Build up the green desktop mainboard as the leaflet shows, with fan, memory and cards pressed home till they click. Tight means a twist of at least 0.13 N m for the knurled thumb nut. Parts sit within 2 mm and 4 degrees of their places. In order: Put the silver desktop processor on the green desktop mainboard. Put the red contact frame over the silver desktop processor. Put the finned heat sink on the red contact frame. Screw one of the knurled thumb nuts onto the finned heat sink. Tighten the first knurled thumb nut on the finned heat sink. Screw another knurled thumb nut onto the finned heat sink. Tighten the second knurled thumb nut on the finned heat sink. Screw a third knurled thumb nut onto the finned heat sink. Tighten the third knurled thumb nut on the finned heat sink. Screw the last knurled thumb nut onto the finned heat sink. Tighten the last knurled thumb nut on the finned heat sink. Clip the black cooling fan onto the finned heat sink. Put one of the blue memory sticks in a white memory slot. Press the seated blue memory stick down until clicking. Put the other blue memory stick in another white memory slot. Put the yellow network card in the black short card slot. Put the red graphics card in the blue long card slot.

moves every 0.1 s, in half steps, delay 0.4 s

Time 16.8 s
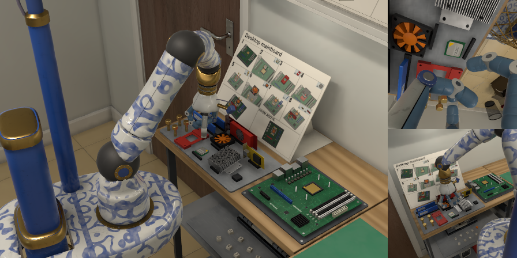C535 R498783644492600496410491457039t500524600i525515632m475515632e488676580

Rt500501503
Rt500501502
R500502500
R503516499
R506532501t500500499
R506542501
R502546501
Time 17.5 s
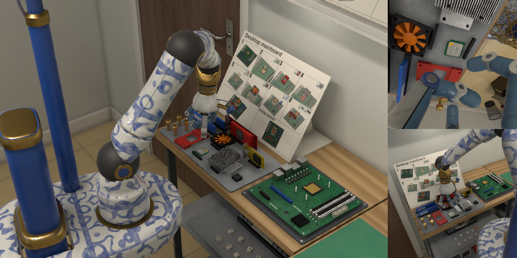C535 R498783644492600496410491457042t500528602i525515632m475515632e488676580

R500542500t500500501
R500538500
R500530500
R500520500
R498510499t500500499
